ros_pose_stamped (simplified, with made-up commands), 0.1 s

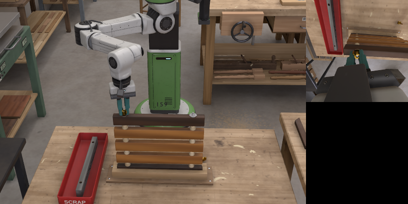R 831 -126 1070, -1 0 -100, -25 97 0, 16. Base. Camera 2206 86 1967, -85 -6 -53, -6 100 -2
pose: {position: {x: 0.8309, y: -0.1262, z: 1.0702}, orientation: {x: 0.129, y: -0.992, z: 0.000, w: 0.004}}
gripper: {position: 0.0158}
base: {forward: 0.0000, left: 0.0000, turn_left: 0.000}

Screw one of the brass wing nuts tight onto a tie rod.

pose: {position: {x: 0.8311, y: -0.1263, z: 1.0708}, orientation: {x: -0.102, y: -0.995, z: -0.001, w: 0.003}}
gripper: {position: 0.0000}
base: {forward: 0.0001, left: -0.0002, turn_left: 0.000}
